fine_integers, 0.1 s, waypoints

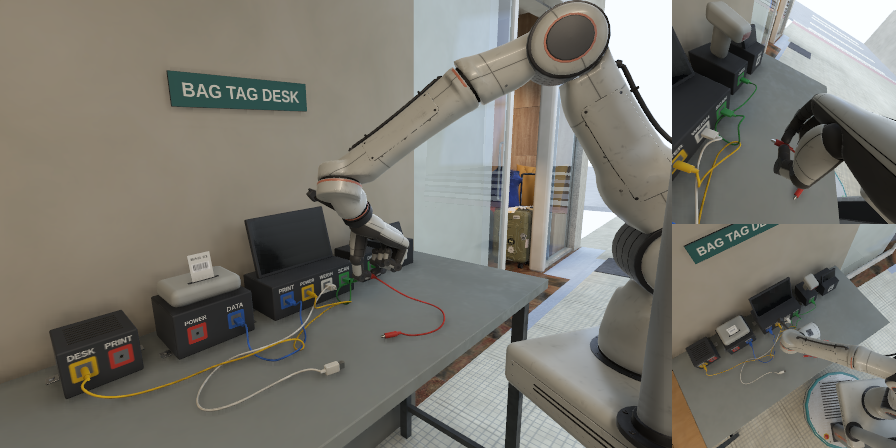R 463 341 950, 16 7 -99, 39 -92 -1, 0, tips 24 55 153, 26 79 156, 9 64 89, -15 61 79, -31 60 72. Base. Camera -332 617 1268, 95 -23 -20, -25 -97 -5
46252,34067,95031,-30310,-6077,-2588,0,2434,5544,15323,2637,7946,15553,874,6415,8944,-1467,6112,7941,-3117,5973,7220,0,0,0

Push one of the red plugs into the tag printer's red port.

46181,34164,95023,-30326,-6169,-2598,0,2949,8095,13801,3108,5575,14069,876,6423,8945,-1504,6164,7904,-3048,5963,7217,-498,1183,0
